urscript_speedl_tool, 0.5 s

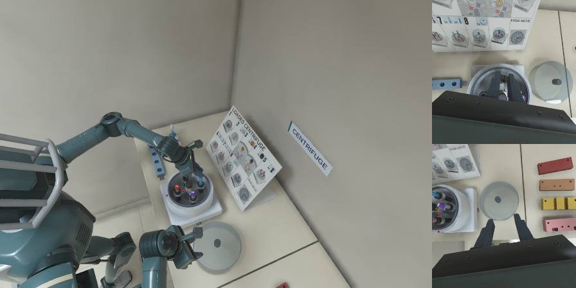R -40 800 275, 43 87 26, 52 0 -86, 43. L -37 836 590, 52 85 8, 16 0 -99, 16. Base. Camera 1050, 2 75 67, 100 -3 0

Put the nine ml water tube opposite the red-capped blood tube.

speedl(in_tool([0.000, 0.000, 0.000, 0.00, 0.00, 0.00]), a=5) # right
rq_move(156) # right
speedl(in_tool([-0.042, 0.000, 0.067, 0.00, 0.00, 0.00]), a=5) # left
rq_move(255) # left
set_base([0.000, 0.000, 0.000])
